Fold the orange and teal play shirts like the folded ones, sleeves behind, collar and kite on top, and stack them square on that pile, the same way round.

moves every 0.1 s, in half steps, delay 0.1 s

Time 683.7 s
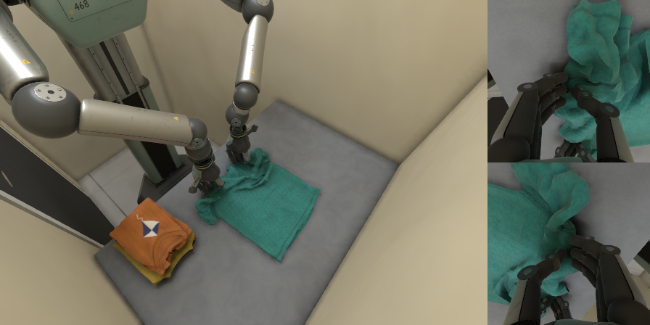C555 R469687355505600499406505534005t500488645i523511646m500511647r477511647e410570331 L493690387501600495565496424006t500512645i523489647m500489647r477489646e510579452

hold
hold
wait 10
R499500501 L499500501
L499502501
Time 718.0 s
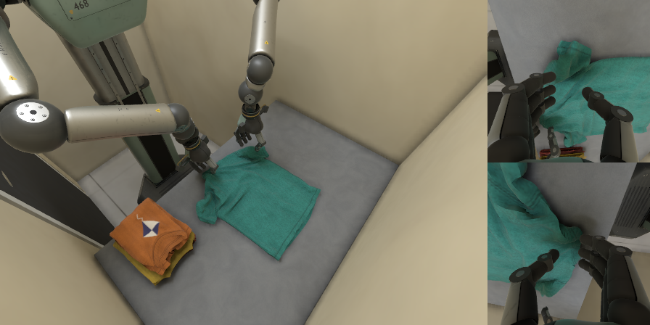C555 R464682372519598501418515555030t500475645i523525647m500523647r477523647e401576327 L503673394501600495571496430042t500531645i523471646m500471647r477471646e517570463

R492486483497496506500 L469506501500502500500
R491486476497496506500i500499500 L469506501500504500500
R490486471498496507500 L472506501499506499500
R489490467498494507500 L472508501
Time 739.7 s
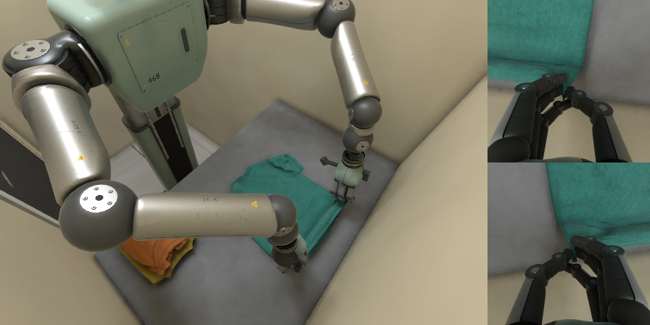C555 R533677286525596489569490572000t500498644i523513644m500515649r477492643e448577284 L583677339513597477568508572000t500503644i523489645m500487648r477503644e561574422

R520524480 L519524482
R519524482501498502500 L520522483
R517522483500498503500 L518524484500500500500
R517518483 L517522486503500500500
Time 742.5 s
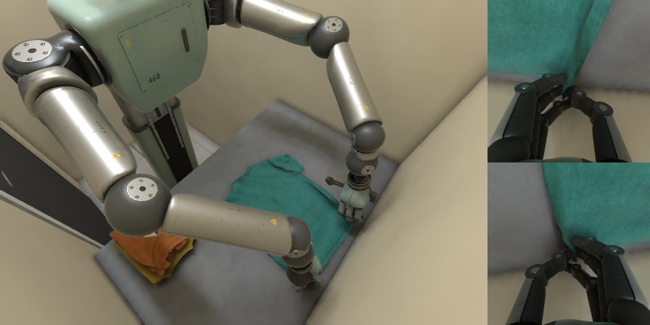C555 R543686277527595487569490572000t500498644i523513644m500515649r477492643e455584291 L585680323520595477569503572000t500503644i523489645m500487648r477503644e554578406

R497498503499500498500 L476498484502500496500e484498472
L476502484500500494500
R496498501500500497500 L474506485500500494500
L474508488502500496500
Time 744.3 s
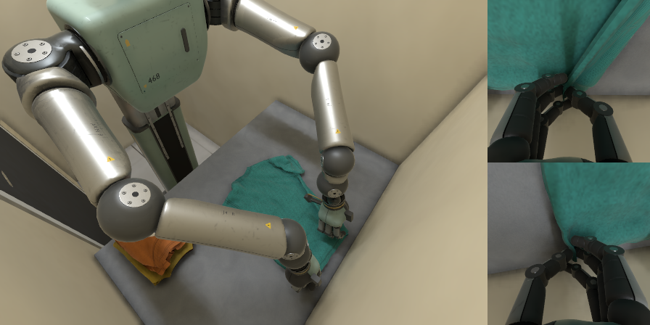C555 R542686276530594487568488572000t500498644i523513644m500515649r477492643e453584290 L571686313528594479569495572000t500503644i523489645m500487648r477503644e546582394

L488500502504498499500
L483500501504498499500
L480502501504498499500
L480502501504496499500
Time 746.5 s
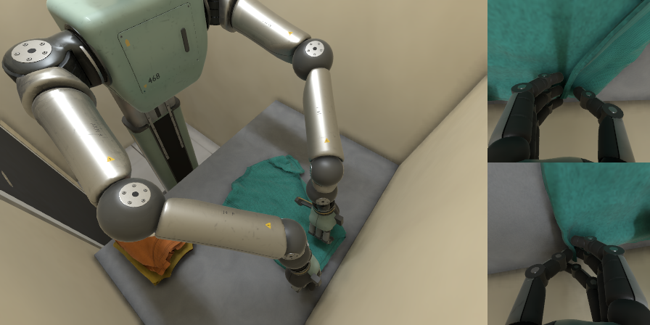C555 R542686277530594487568488572000t500498644i523513644m500515649r477492643e453584290 L564687313529595487566490574019t500519645i523482646m500482646r477483647e542583389

L492498496i500499500r500499500
L490498495
L489498493
L488498492
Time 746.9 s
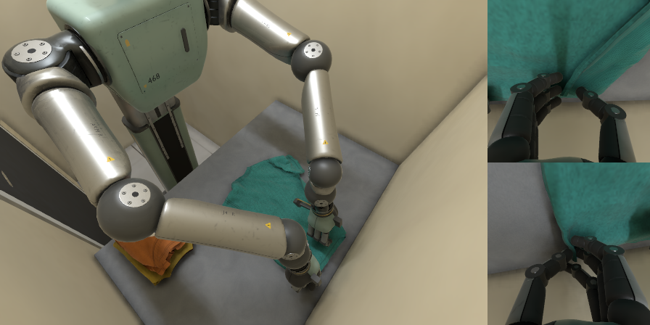C555 R542686276530594487568488572000t500498644i523513644m500515649r477492643e453584290 L563687312529595487566490574022t500521645i523481647m500481646r477481647e541583388

L487498490
L485498489
L485496489
L489496493
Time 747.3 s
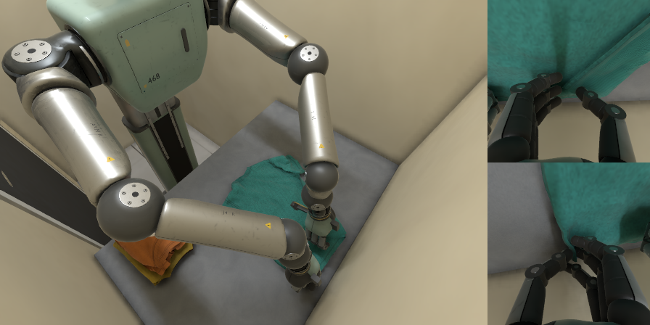C555 R542686276530594487568488572000t500498644i523513644m500515649r477492643e453584290 L560687309529595487566490574022t500521645i523481647m500481646r477481647e538584385

L497498500
hold
hold
L498480504498500501500t500502500i500498500m500498500r500498500
L498462507497502503500t500505500i500495500m500495500r500494500
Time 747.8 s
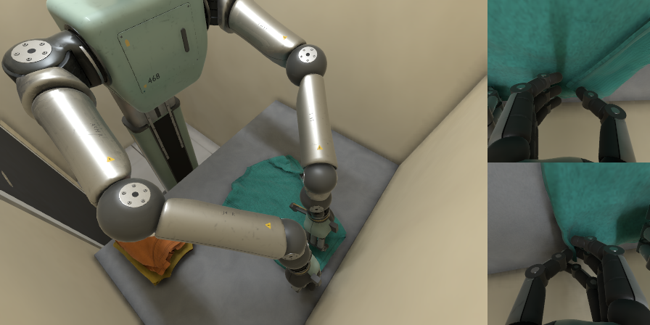C555 R542686276530594487568488572000t500498644i523513644m500515649r477492643e453584290 L559687308529595487566490574022t500521645i523481647m500481646r477481647e537584384

L498452510495504504500t500509500i500491500m500492500r500491500e525466521
L500454513495504507500t500510500i500490500m500490500r500490500
L506458516498502507500
L511466519498502507500
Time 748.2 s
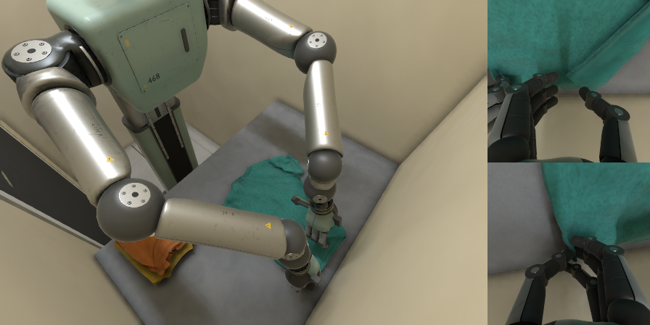C555 R542686276530594487568488572000t500498644i523513644m500515649r477492643e453584290 L559678309526595483568494573036t500527645i523474647m500474647r477474647e543577389

L519470529498500507500
L531470539496500508500
L539472549496500508500
L545476553496500508500
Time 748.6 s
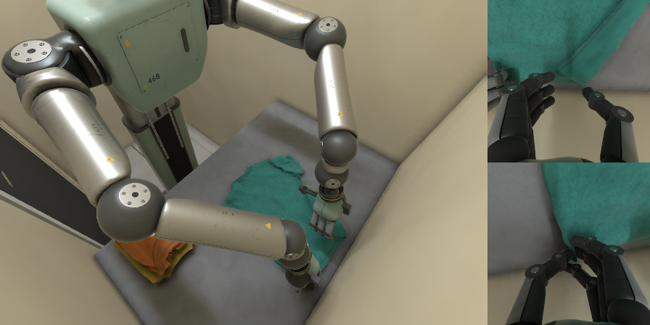C555 R542686276530594487568488572000t500498644i523513644m500515649r477492643e453584290 L563672315521596482569499573045t500532645i523470647m500469647r477470647e549573397

L547480555498500507500
L547482555498500507500e525486552
L541484552501500507500
L536486548501500507500
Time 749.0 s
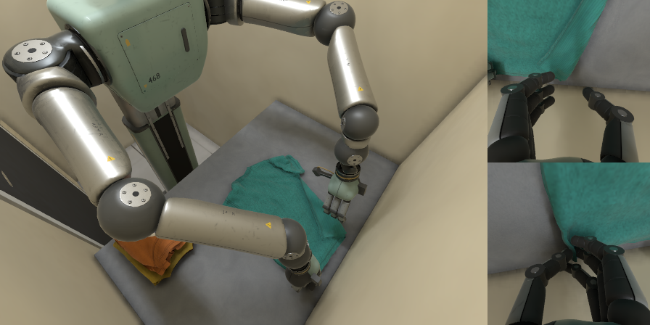C555 R543686277530594487568488572000t500498644i523513644m500515649r477492643e453584290 L574667326516597480568504573045t500532645i523470647m500469647r477470647e557570410

L533488545502500506500
L532490544
L528490542503500503500
L525492542502500506500
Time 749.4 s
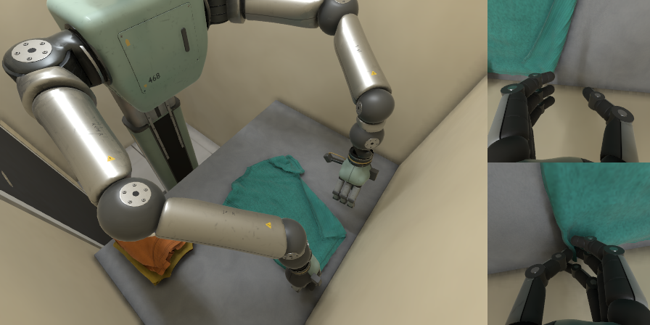C555 R543686277530594487568488572000t500498644i523513644m500515649r477492643e453584290 L581665336512597481568506573045t500532645i523470647m500469647r477470647e560568419

L523494536
L521496532503500503500
L510498518
L501498507
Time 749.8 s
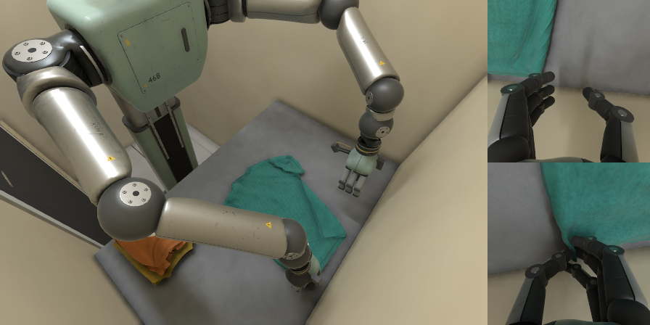C555 R543686277530594487568488572000t500498644i523513644m500515649r477492643e453584290 L587664344508598482568507573045t500532645i523470647m500469647r477470647e562568424

hold
hold
L497498500
hold
R500494506
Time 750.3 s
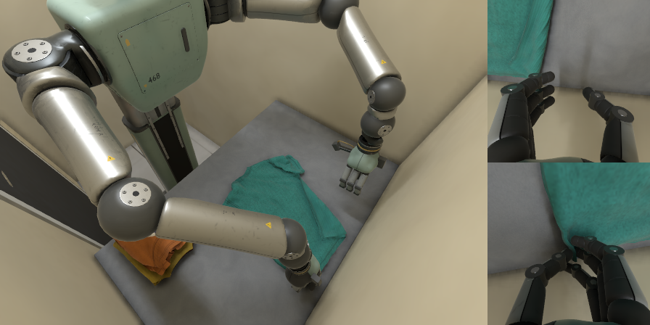C555 R543686277530594487568488572000t500498644i523513644m500515649r477492643e453584290 L587664345508598483568507573045t500532645i523470647m500469647r477470647e562568425

R505484512497500500500
R509478516496498501500
R511476519496496501500
R514476522494496500500
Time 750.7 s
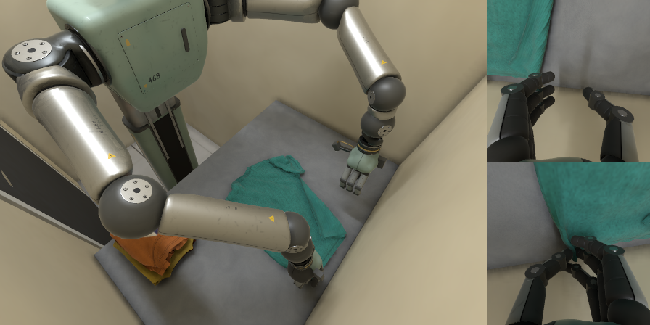C555 R544683279530594486568490573000t500498644i523513644m500515649r477492643e454583290 L587664345508598483568507573045t500532645i523470647m500469647r477470647e562568425

R514478522494496500500
R512482524494496500500
R513484528494496500500e520488517
R513490528494496500500
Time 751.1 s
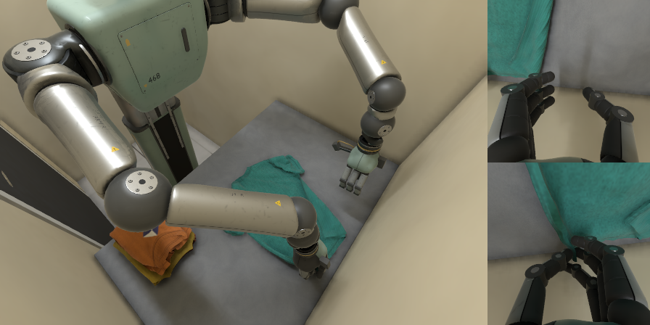C555 R548679284531594483565492575000t500498644i523513644m500515649r477492643e457581292 L587664345508598483568507573045t500532645i523470647m500469647r477470647e562568425

R515496530494496500500
R513504534496494498500
R512508532496494498500
R510510533496496498500
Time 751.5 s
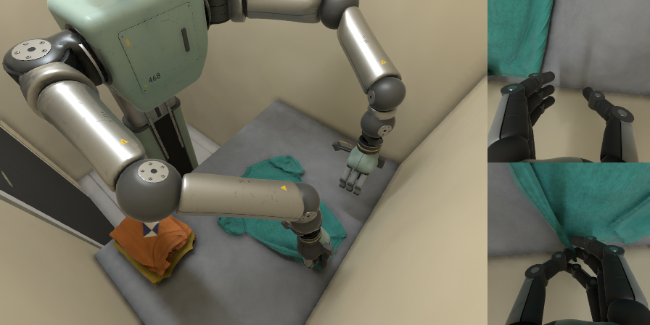C555 R551679291532593480562495578000t500498644i523513644m500515649r477492643e461580295 L588664345508598483568507573045t500532645i523470647m500469647r477470647e562568425

R508512535494496500500
R507514533494494500500
R509514532496494498500
R507512530
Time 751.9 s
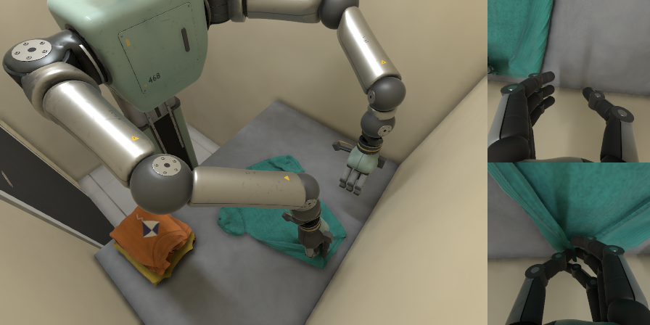C555 R554682298533592478559498580000t500498644i523513644m500515649r477492643e464582299 L588664345508598483568507573045t500532645i523470647m500469647r477470647e562568425

R506510529499498498500
R505508525
R505508522
R502504514
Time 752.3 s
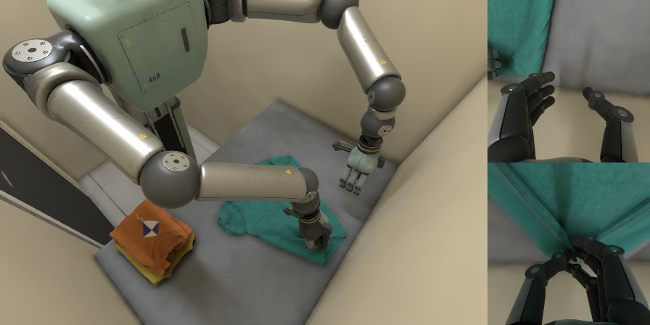C555 R556685304534591478558498581000t500498644i523513644m500515649r477492643e466584303 L588664345508598483568507573045t500532645i523470647m500469647r477470647e562568425

R498500507
R497498503
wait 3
R497498500t500510494m500485494r500502500
Rt500500498i500502501m500492496r500511502
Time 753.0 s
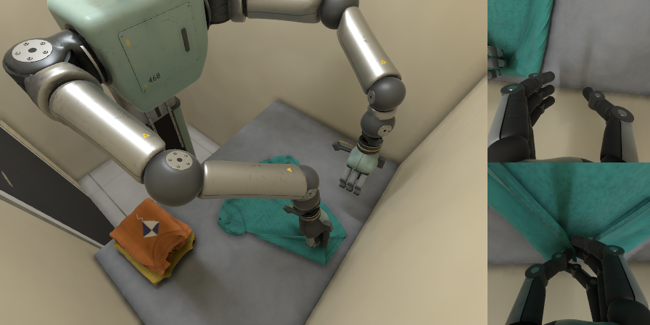C555 R556686305534591478558498581000t500498644i523513644m500515649r477492643e467585304 L588664345508598483568507573045t500532645i523470647m500469647r477470647e562568425

Rt500488500i500504502m500500497r500521503
R497498500t500483501i500505502m500503498r500518502
Rt500482502m500505499r500517502
R498498501t500488501m500504500
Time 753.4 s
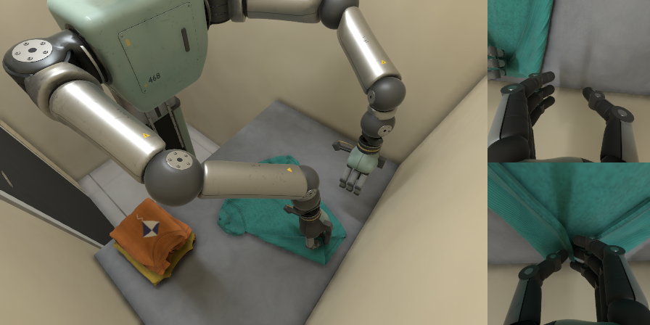C555 R557686305534591478558498581010t500488644i523516646m500515646r477510645e467585304 L588664345508598483568507573045t500532645i523470647m500469647r477470647e562568425

R500496503t500495501
R502496506t500499500
R505494506
R506494508
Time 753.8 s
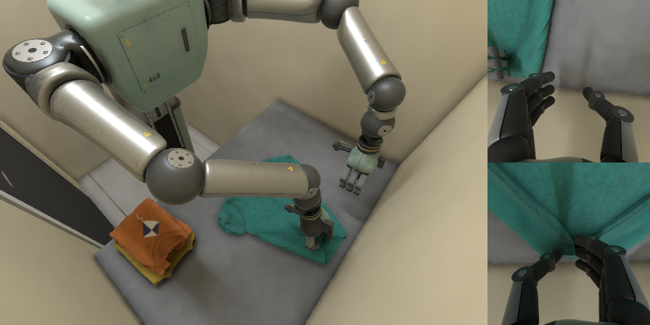C555 R558685306534591478558498581020t500480645i523517646m500518647r477518646e468585305 L588664345508598483568507573045t500532645i523470647m500469647r477470647e562568425

R505494509
R506494510
R510494512
R510494512
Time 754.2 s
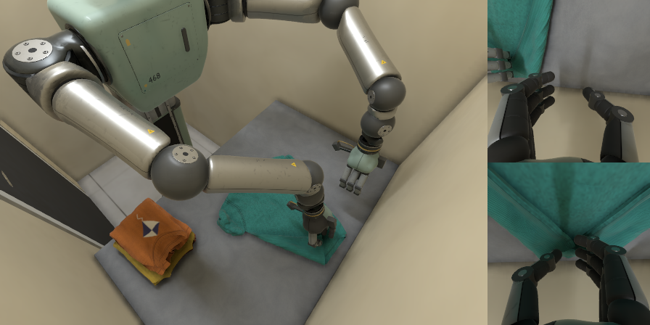C555 R560684308534591478558498581020t500480645i523517646m500518647r477518646e469585307 L588664345508598483568507573045t500532645i523470647m500469647r477470647e562568425

hold
hold
hold
hold
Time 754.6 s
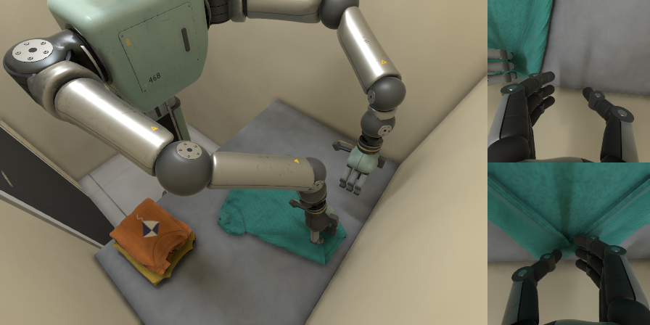C555 R561684309534591478558498581020t500480645i523517646m500518647r477518646e471585309 L588664345508598483568507573045t500532645i523470647m500469647r477470647e562568425

hold
R497478503501502502500t500496500i500504500m500504500r500504500
R494460502504504502500t500493500i500508500m500507500r500508500e502474496
R491454502506504500500t500490500i500511500m500510500r500510500
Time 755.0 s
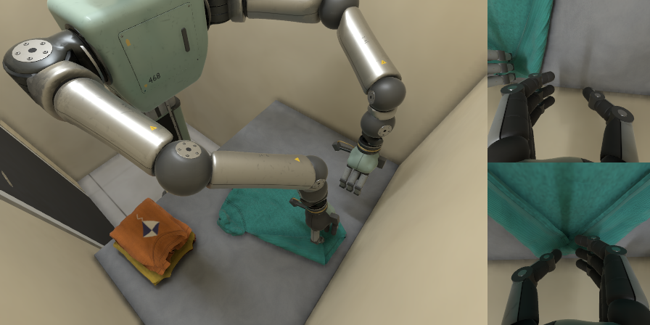C555 R561681309533592478559498581023t500479645i523519646m500520647r477519647e471584309 L588664345508598483568507573045t500532645i523470647m500469647r477470647e562568425

R490456501506504500500t500490500i500510500m500510500r500510500
R485462494505504503500
R477470488507504505500
R465474480508504506500
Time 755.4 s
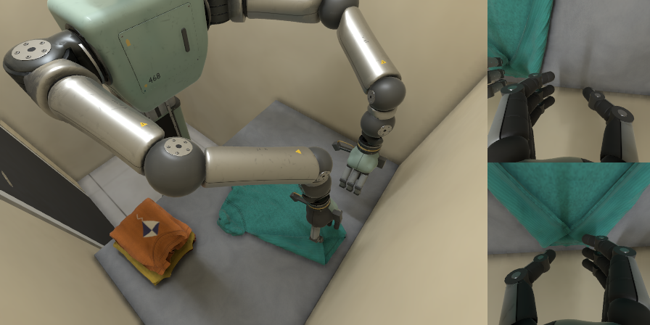C555 R559673309531593481561495579043t500469645i523530646m500530647r477530647e469578305 L588664345508598483568507573045t500532645i523470647m500469647r477470647e562568425

R454476468507504505500
R445480460507504505500
R438482455506506508500
R440484457506506508500e461484463
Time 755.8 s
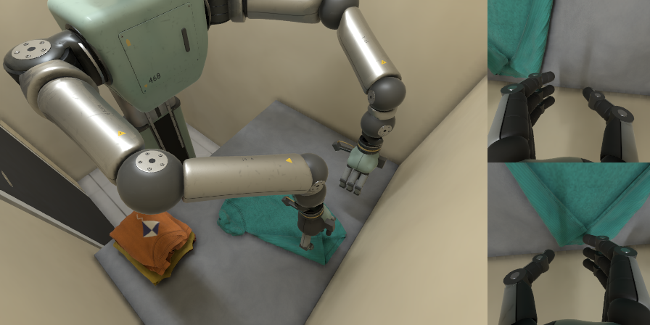C555 R549669301527595485564494576045t500468645i523530646m500531647r477531647e462575297 L588664345508598483568507573045t500532645i523470647m500469647r477470647e562568425

R442486460508504506500e462486464
R445488463508502506500e463490469 Le498494491
R446490464506502508500
R450488466505502506500
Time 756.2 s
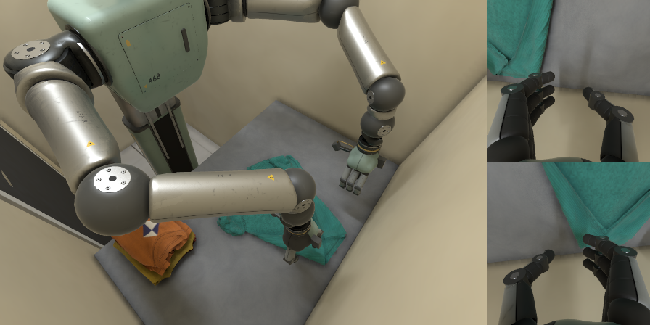C555 R537666293522597489567493574045t500468645i523530646m500531647r477531647e453572288 L588664345508598483568507573045t500532645i523470647m500469647r477470647e562567425

R451492470505502506500
R455492472505502506500
R458494475505502506500
R461496475505502506500
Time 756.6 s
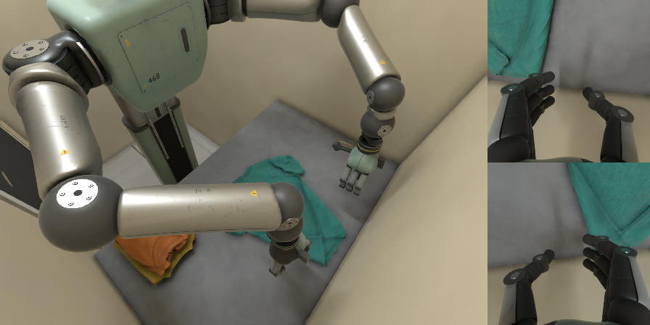C555 R527665286517598493568493573045t500468645i523530646m500531647r477531647e446570283 L587664345508598483568507573045t500532645i523470647m500469647r477470647e562567424

R466496479504502505500
R480498488
hold
hold
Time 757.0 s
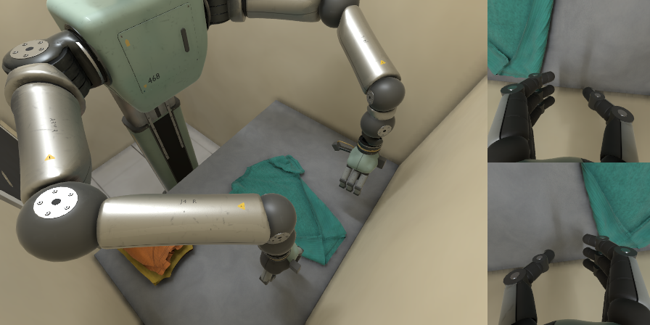C555 R521664283515599495569493572045t500468645i523530646m500531647r477531647e441570280 L587664345508598483568507573045t500532645i523470647m500469647r477470647e562567424

hold
hold
B499500500
B491499501
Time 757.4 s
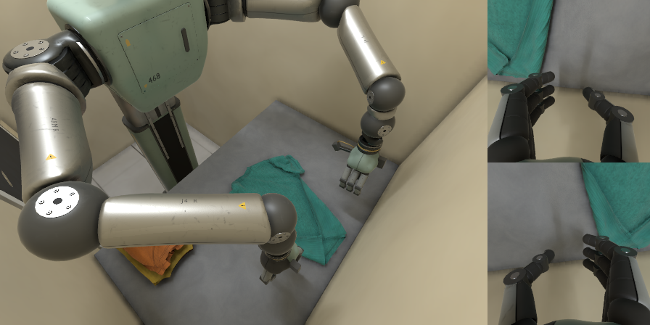C555 R522664283515599495569493572045t500468645i523530646m500531647r477531647e441570280 L587664345508598483568507573045t500532645i523470647m500469647r477470647e562567424

B478498502
B463497502
B451495503
B445494504
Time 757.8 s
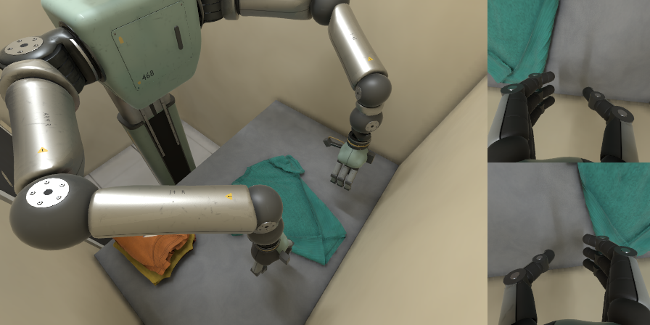C555 R514665289514599495569493572045t500468645i523530646m500531647r477531647e434570285 L579665352508598483568507573045t500532645i523470647m500469647r477470647e555566431

B444495504
R500502497 B448496504
B458496503
B471497502
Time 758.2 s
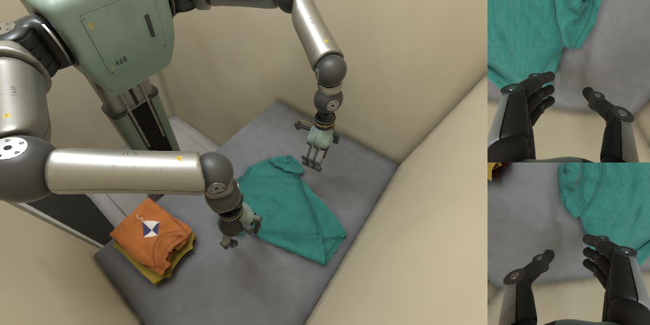C555 R495664305515599495568493573045t500468645i523530646m500531647r477531647e417570299 L560664368509598483567507574045t500532645i523470647m500469647r477470647e535567445

B487499501
hold
hold
R493510511503500503500 L496510514503502503500 B499500500
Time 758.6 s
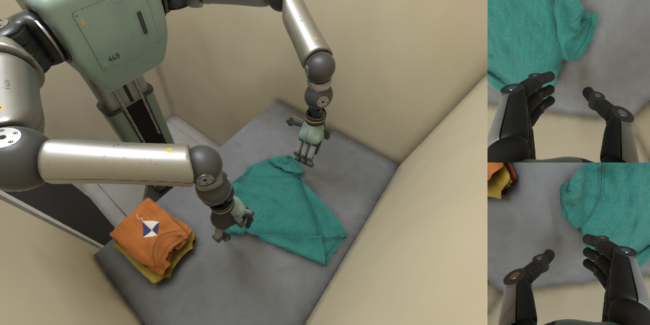C555 R492664308515599495568493573045t500468645i523530646m500531647r477531647e411570304 L556664371509598483567507574045t500532645i523470647m500469647r477470647e528567450

R482514525504502505500 L487512531507502505500
R474516534504502505500 L481516544509504505500
R477520535503500507500 L483520542509504508500
R481526528505502509500 L488528536509502508500
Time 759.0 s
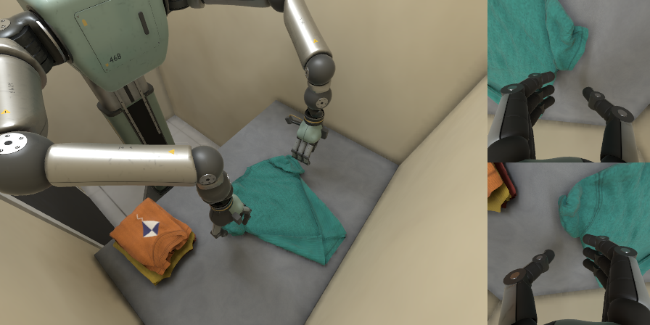C555 R488668313511599498568494573045t500468645i523530646m500531647r477531647e411572304 L554668378505599488568506573045t500532645i523470647m500469647r477470647e529568452

R486524521505502506500 L493526529508502507500
R492514512 L495514519505502503500
R494502505
R494496502500500500500
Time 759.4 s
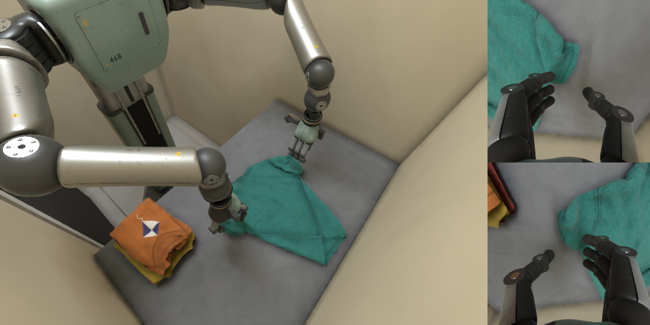C555 R486673317507600500569495572045t500468645i523530646m500531647r477531647e412575305 L553673383500600493569505572045t500532645i523470647m500469647r477470647e529570453

L496496501500500500500
Rt500502500i500499500m500498500r500498500 L496500501t500498500i500502500m500502500r500502500
R497508497500496500500m500499500r500499500 L497510505501504502500t500495500i500505500m500505500r500505500
R493518495500492500500t500507499i500497500m500496500r500496500 L497520513503508500500
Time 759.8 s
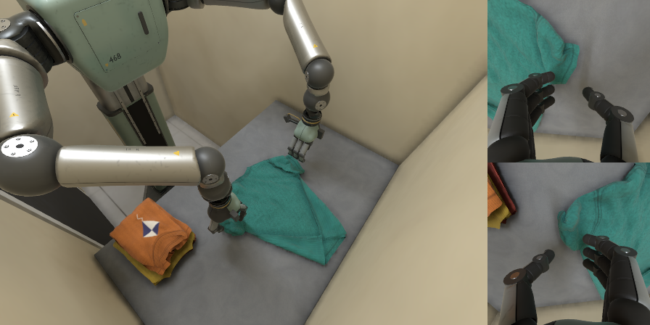C555 R486672317507600500569495572044t500468645i523530646m500530647r477530647e412575305 L552673383500600493569505572044t500531645i523470647m500470647r477470647e529570453

R491526495501490502500t500502500i500498500m500498500r500498500 L497526515502510499500t500498500i500501500m500501500r500502500
R492528493501488502500t500505499i500497500m500497500r500497500 L497530515502512499500t500493498i500503499m500503499r500504499
R493532495501488502500t500499500i500499500m500499500r500501500 L497534515504512499500t500499500i500501500m500501500r500501500
R493532495500488500500m500501500r500501500 L496536511503512497500t500495499i500503500m500503500r500503499
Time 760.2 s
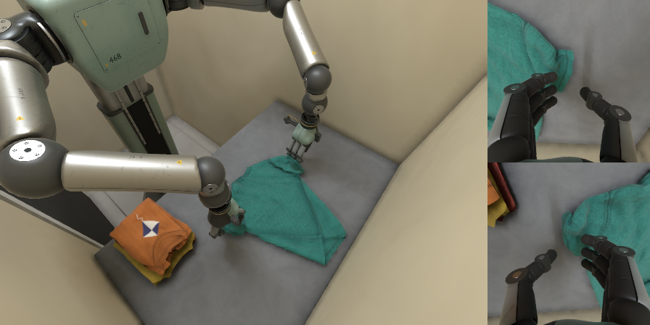C555 R485678315506600502563495578037t500472644i523527646m500527647r477527647e412577305 L552679386500600495575504566034t500526644i523474646m500474646r477475647e529572453

R493532498500488500500i500501500m500501500r500501500 L495536507502512499500t500501501i500500501m500501500r500499500
R494530499500490500500 L497534505502508499500
R496526501500494500500 L498530504502506499500r500499500
R497522500500496500500 L498526504502506499500
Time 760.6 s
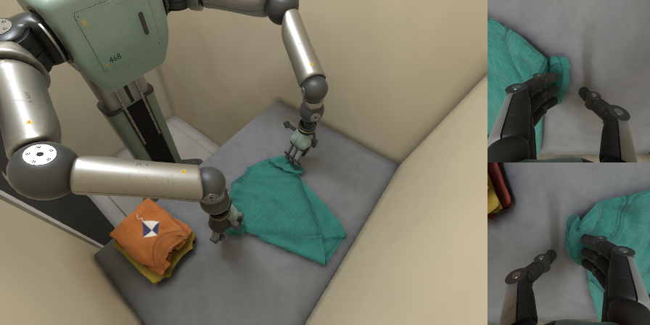C555 R484686315505600502557495582039t500471644i523528646m500528647r477528647e413581306 L552687387500600496580502561033t500526645i523475647m500475646r477475646e528576451

R497512500 L498514501t500501500
hold
hold
hold
R498498501
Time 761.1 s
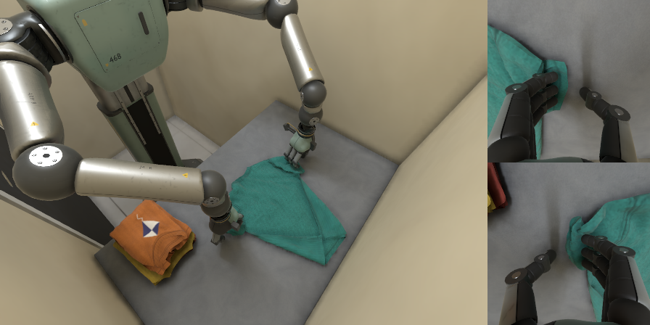C555 R484688315505600502556495583039t500471644i523528646m500528647r477528647e414583307 L552690388500600497581502559034t500527645i523475647m500475646r477475646e528579450

hold
L497498500
R500498500
L497498500
R498498501
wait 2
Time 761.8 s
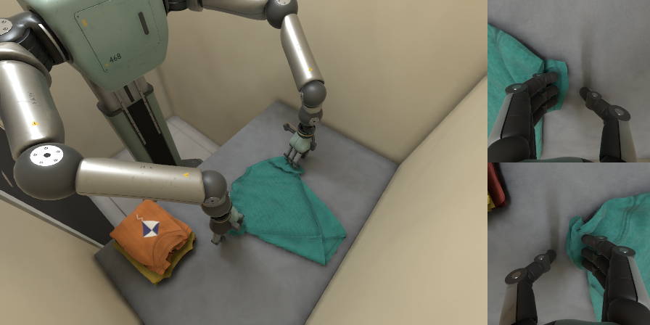C555 R484688315505600502556495583039t500471644i523528646m500528647r477528647e414583307 L552690387500600497581502559034t500527645i523475647m500475646r477475646e527579449

R498502501 L497500500
R498504501 L497504500
R497506500 L498506501
R497506500 L498506501
R497506503 L498506501
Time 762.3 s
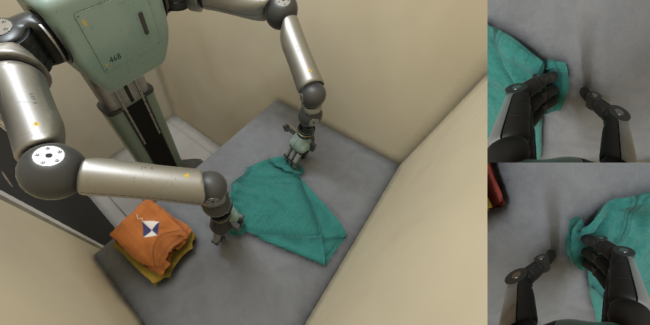C555 R484689314505600502556495583039t500471644i523528646m500528647r477528647e414583307 L552691387500600497581502559034t500527645i523475647m500475646r477475646e527579449

R497506503
R498506501
R498506501
L500506503
